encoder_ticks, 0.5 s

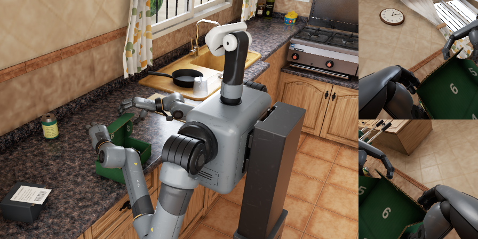R joints 0 40 -20 128 37 -25 3, 561 -110 1080, 56 44 -71, 56 43 71, 54, tips 17 10 123, 27 81 125, 6 79 124, -15 79 121. L joints -5 25 -27 129 3 -29 17, 546 74 1079, 63 -35 -69, -61 33 -72, 50, tips 17 -13 123, 27 -79 125, 6 -80 125, -15 -79 121. Torso joints 748. Base. Camera -345 917 1866, 46 -73 -50, -84 -55 4
2048,2505,1818,3503,2466,1765,2077,54,17,10,123,27,81,125,6,79,124,-15,79,121,1995,2328,1738,3513,2077,1713,2247,50,17,-13,123,27,-79,125,6,-80,125,-15,-79,121,748,0,0,2048

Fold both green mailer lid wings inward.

2089,2771,1682,3484,2701,2106,1994,30,17,25,123,26,71,124,6,73,124,-15,71,121,1953,2446,1723,3494,2176,1948,2220,48,18,-16,123,26,-80,125,6,-80,125,-15,-80,121,747,0,0,2048
